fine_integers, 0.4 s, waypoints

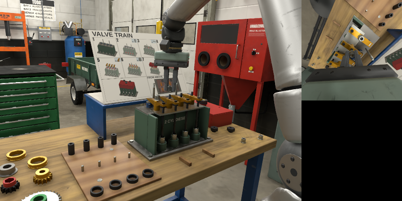R 540 -119 212, 0 0 -100, 76 64 0, 16. Base. Camera -55 367 366, 80 -54 -26, -55 -83 4
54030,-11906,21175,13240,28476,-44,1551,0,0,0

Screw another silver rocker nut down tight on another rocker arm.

53919,-12072,20175,13253,28477,-48,0,-7,-47,0
